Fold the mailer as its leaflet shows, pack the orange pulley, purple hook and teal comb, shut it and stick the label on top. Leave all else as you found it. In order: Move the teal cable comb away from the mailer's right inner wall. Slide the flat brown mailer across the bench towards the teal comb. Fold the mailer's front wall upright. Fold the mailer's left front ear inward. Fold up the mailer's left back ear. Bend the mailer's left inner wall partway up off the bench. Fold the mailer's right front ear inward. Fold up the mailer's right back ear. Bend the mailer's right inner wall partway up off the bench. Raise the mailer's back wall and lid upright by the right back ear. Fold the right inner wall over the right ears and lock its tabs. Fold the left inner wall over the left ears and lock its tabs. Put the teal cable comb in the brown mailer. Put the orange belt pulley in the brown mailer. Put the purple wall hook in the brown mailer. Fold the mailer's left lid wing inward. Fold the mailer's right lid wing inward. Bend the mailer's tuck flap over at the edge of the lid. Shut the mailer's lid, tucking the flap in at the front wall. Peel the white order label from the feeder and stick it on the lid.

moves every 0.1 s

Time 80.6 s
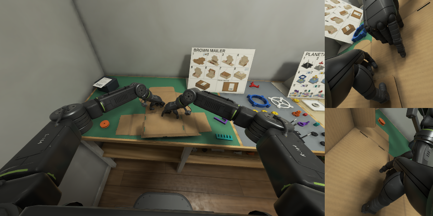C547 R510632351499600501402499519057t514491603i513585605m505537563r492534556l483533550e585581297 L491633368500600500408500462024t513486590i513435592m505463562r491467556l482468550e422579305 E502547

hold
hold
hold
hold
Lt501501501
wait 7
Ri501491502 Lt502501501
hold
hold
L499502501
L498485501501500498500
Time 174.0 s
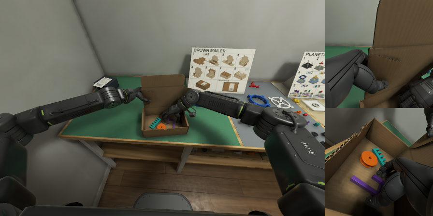C547 R511631342498600493400499508056t513504604i518572605m504573604r489574602l476575592e589575297 L482599356577564505500507400005t512478604i518460605m504461605r489462603l477460592e389569285 E502547

Lt499494499i499504498
Rt500503501 L501502502i499506498
L502503503t499495499i499504498
hold
L501503503t499496499i500503499
Lt499495499i500504498
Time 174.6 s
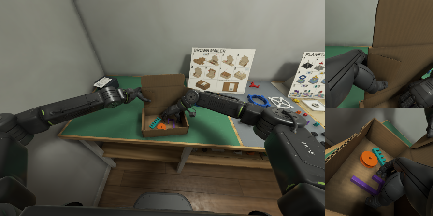C547 R511631342498600493400499508056t513504604i518572605m504573604r489574602l476575592e589575297 L482599356577564505500507400005t512478604i518461605m504461605r489462603l477460592e390569286 E502547

Lt499493499i500506498
Li499505498
Lm500501499
L502502501t499496499i499503499m500501500
L501502498t500501500i501500500m500500501
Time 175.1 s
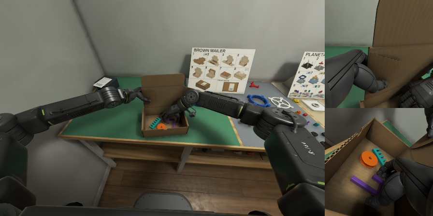C547 R511631342498600493400499508056t513504604i518572605m504573604r489574602l476575592e589575297 L482599356577564505500507400005t512478605i518461605m504461605r489462603l477460592e389569286 E502547

L500502496i501499500m500499500r500499500l500499500
L499502494t500502500i501496501m500498500r500498500l500498500
L496502493t500502499i500496500m500497499r500497500l500497500
L493502492t500502500i500496500m500497500r500497500l500497500
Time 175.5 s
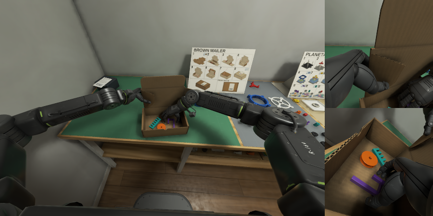C547 R511631341498600493400499508056t513504604i518572605m504573604r489574602l476575592e589575297 L482599354577564505500507400012t513483605i519459605m504458605r489459603l477459591e388570284 E502547

L488502492t500506499i501485499m500488500r499486501l499489501
L484502492t500510499i500477498m500477499r500474499l499481501
L479503494t500516499i499470495m501471498r500473498l500477500
L475503496t500518499i498473496m500478499r502482498l499478500
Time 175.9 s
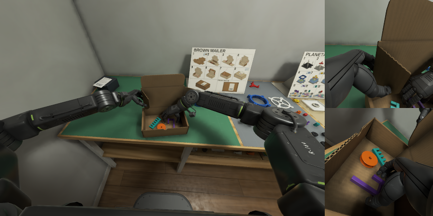C547 R511631342498600493400499508056t513504604i518572605m504573604r489574602l476575592e589575297 L477600351577564505501507400045t513493604i519436604m504436604r489435603l476440593e385569280 E502547

L470503497t500515500i499483501m500484501r501485500l501480497
L464501497t500508500i500495502m500491501r500489500l501487496
L467504490499499504500t500501501i500499503m500495501
L479508478498496510500t500497501i500500501l500496498
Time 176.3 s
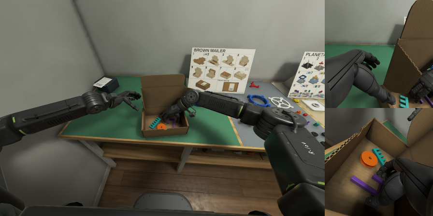C547 R511631342498600493400499508056t513504604i518572605m504573604r489574602l476575592e589575297 L466601349576564505501507400076t513508604i518420605m504419605r489420602l477422591e380565272 E502547

L494512466496494516500t500496500r500499500
L503514461496492520500t500496500e496499491
R503513498 L510513466496492522500e501498504
R502506499 L515512476495492522500t500499500
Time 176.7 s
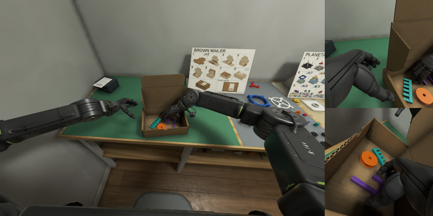C547 R511631342498600493400499508056t513504604i518572605m504573604r489574602l476575592e589575297 L464605338562578507507504400071t513503605i518419605m504419606r489419602l477421590e378565269 E502547

R502498499 L521511486494493522500
R502491499e504495499 L525511492493494522500
R502477496502501502500t500503500i500499500m500499501e509487498 L523512495494496521500
R502458492506502503500t500504500e518477494 L518513496495498518500
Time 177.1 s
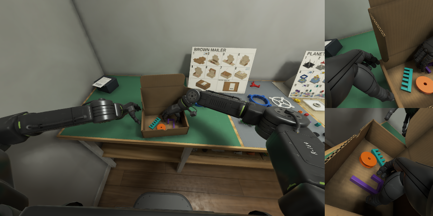C547 R511629340497600492400498508054t513507605i518572605m503573605r489574602l476575592e590573294 L470609333542591505513499401071t513502605i518419605m504419606r489419602l477421590e384565278 E502547

R503451488508506503500t500499500i500501500 L511512496497499513500
R503459487504513504500i500501500
R505471489500519504500m500501500 L502506499
R505480490496522504500 L501507500
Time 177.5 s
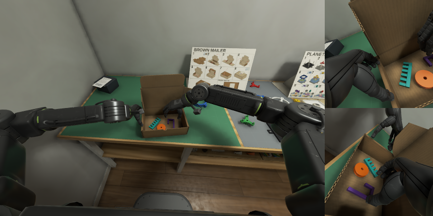C547 R512616337493600498402494519054t513506605i518573605m503572606r489574602l476575592e598566291 L472613333531595503514498401071t513502605i518419605m504419606r489419602l477421590e389566285 E502547

R506483491495523505500 L501510500
R506485491495523505500 L501511499
R509485493494524505500 L500514498
R513486495494524506500 L500517498t499499500
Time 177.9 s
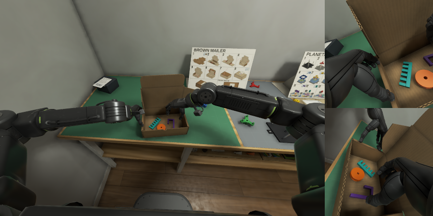C547 R514610335487599496411491544054t513506605i518573605m503573606r489574602l476575592e603563288 L472614333531595503514498401071t514503605i518419605m504419606r489419602l477421590e390567286 E502547

R519488500493523508500 L501518498
R527489505492522510500e520495479 Lt497499500
R533490510492521511500 L502518499t497498500i498500500
R538491512492520512500 Lt496498500i497501500
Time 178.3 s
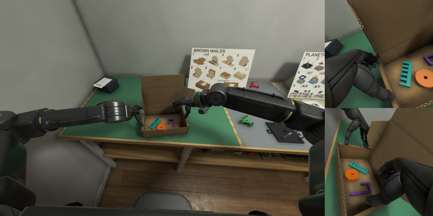C547 R521607336476597492426487566054t513506605i518573605m503573606r489574602l476575592e610562282 L472614334532595503514498401072t515503604i519419605m504419606r489419602l477421590e389568286 E502547

R540491513492520512500
R541492514492520512500 Lt496498501
R541492514492520512500 Lt495497501
R541491514492520513500 Li497501501
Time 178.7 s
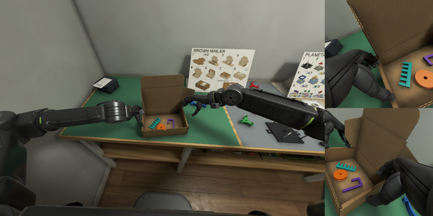C547 R533604340461592491444485582054t513506605i518573605m503573606r489574602l476575592e616562273 L472614334532595503514498401072t514503604i518419605m504419606r489419602l477421590e389568286 E502547

R541491515491520513500
R541492515491520513500
R537493521491518513500 Lt497498500i498500500
R532496531491517515500 Lt499494501i499503500m500501500
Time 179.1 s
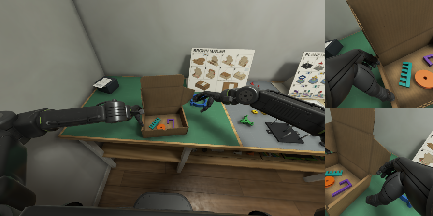C547 R546601345447584492466487593054t513506605i518573605m503573606r489574602l476575592e620562266 L472614334532595503514498401071t514503605i518419606m504419606r489419602l477421590e389568286 E502547

R521499544491513516500 Lt499489501i500505500m500503500
R508503557491509517500 Lt499486501i499507501
R496506564492505516500e468519546 Lt499487501i499507501
R485508566493502515500e458522552 Lt499490501i499506501
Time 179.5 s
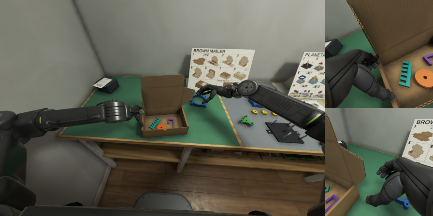C547 R550600360431572491479492597055t513506605i518573605m503573606r489574602l476575592e615567274 L472614334532595502514498401070t514502605i519418605m504422606r489419602l477420590e389568286 E502547

R473508556496501512500e458517547 Lt498493501i499505501
R461507539498501508500 Lt498494501i499504501m500499500
R461505522499501504500 Lt498495501i499503501
R472503510 Lt498496500i499502500
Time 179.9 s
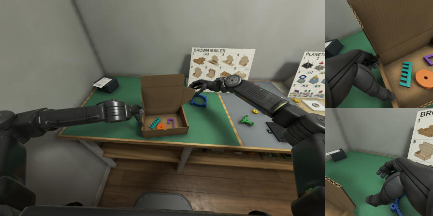C547 R541601374424564489480493598055t513506605i518573605m503573606r489574602l476575592e603571287 L472614334532595503514498401070t515503605i519420606m504421606r489419602l477420590e389567286 E502547

hold
R495501502 Lt498493501i498503500
Lt498494501i498502501
L502518498t498495501
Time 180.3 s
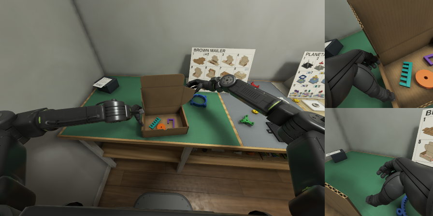C547 R537601375424564489481493598055t513506605i518573605m503573606r489574602l476575592e602571288 L472614334532595503514498401071t515503604i519419605m504421606r489419602l477420590e389567286 E502547

Lt498496501m500499500
Li498501500
R500502502 Lt498497501
R500503503 Lt498496501i498502500
Lt498494501m500501500
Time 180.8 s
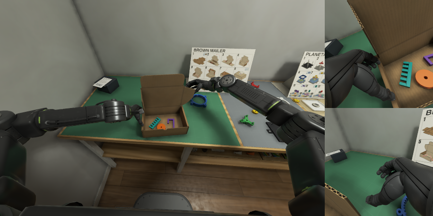C547 R537602375424564489480493598055t513506605i518573605m503573606r489574602l476575592e602571288 L472614334532595503514498401071t515503605i519419605m504420606r489419602l477420590e389567286 E502547

Lt498492501i498504501
Lt498491501
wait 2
R501500494
R502499487
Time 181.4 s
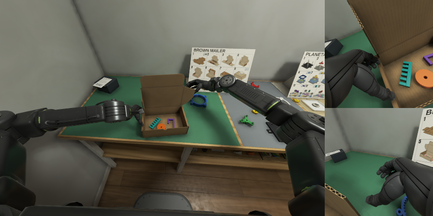C547 R537602375424564489480493598055t513506605i518573605m503573606r489574602l476575592e602571288 L472614334532595503514498401070t515502605i519419606m504421606r489419602l477420590e389567286 E502547

R502500483
R501501484
R499502485
R498502485
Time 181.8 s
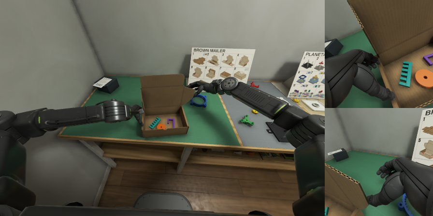C547 R537602370424564489481493598055t513506605i518573605m503573606r489574602l476575592e606570284 L472614334532595503514498401070t515502605i519419606m504421606r489419602l477420590e389567286 E502547

R495503484
R493503483
R490503483
R487502484t501497500
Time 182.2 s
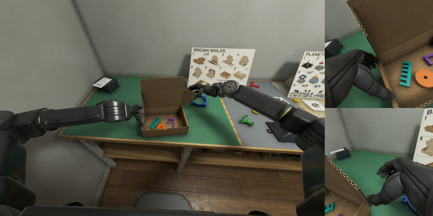C547 R536602364424564489481493598052t512509605i518573605m503573606r489574602l476575592e609570281 L472614334532595503514498401070t515502605i519419606m504421606r489419602l477420590e389567286 E502547

R484502486e504490498
R481501487t502495500e502490500
R480500489
R478499491t504495500
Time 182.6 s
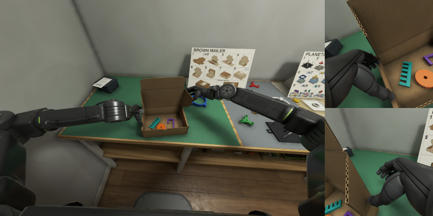C547 R531602360424564489480493598054t510507604i518573605m503573606r489574602l476575592e610567281 L472614334532595503514498401070t515502605i519419606m504421606r489419602l477420590e389567286 E502547

R477497494t505496500
R478497496
R484497498t506497500
R490499499
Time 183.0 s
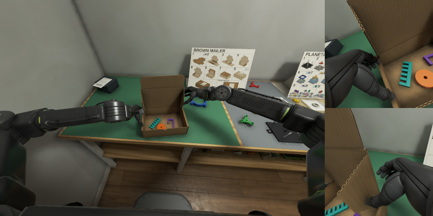C547 R524601357424564489480493598057t511503604i518573605m503573606r489574602l476575592e609565282 L472614334532595503514498401070t515502605i519419606m504421606r489419602l477420590e389567286 E502547

Rt505500500
hold
hold
Rt504501500
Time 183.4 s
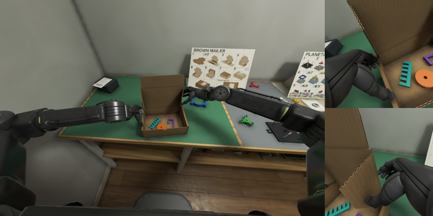C547 R523601357424564489480493598057t513504604i518573605m503573606r489574602l476575592e608565283 L472614334532595503514498401070t515502605i519419606m504421606r489419602l477420590e389567286 E502547

hold
R498500501t501506500i500495500m500495500r500495500l500496500
R495499500t500506500
R492498500t500506501i500495500m500495500r500495500l500497499
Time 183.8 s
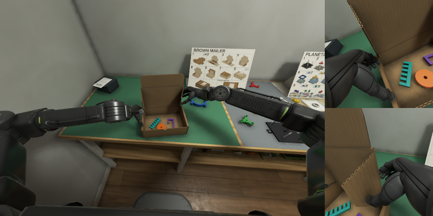C547 R523601357424564489480493598050t512507604i518569605m503570606r489570602l477571592e608564283 L472614334532595503514498401070t515502605i519419606m504421606r489419602l477420590e389567286 E502547

R490498501t500506501i500495500m500495500r500495500l500497500
R490499502t501500500i500495500m500495500r500495500l500495500
R491500502t502499500i500495500m500494500r500495500l500495500
R491500503i500495500m500494500r500495500l500496500
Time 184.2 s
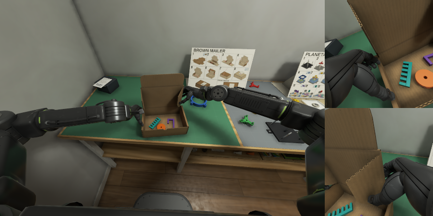C547 R520600357424564489480493598043t510508604i518563605m503563606r489564602l477566592e607563284 L472614334532595503514498401070t515502605i519419606m504421606r489419602l477420590e389567286 E502547

R492501503i500494500m500494500r500495500l500495500
R493501503i500494500m500494500r500495500l500495500
R494501503i500494500m500494500r500495500l500495500
R495501503i500494500m500494500r500495500l500495500
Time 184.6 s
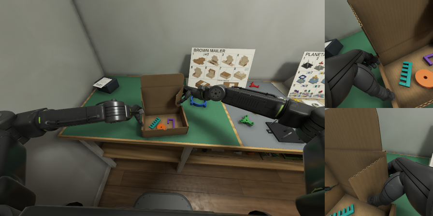C547 R518600357424564489480493598036t510507604i518556606m503556606r489558602l476560592e606563286 L472614334532595503514498401070t515502605i519419606m504421606r489419602l477420590e389567286 E502547

R495501503i500494500m500494500r500495500l500495500
R496501503i500494500m500494500r500495500l500495500
R497501503t502503500i500499499m500499499r500494500l501493500
R497501503t502510500i500497499m500499499r500493500l501493500
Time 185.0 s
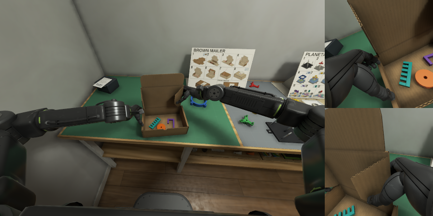C547 R517600358424564489480493598030t511507604i518549605m503549605r489551602l476553592e605563286 L472614334532595503514498401070t515502605i519419606m504421606r489419602l477420590e389567286 E502547

Ri500498499
R498501503t502510499i500496499m500497499r500495500l500495500
Rt502510499i499494499m500496500r500495500l500495500
Rt502510499i499493499m500495500r500495500l500495500
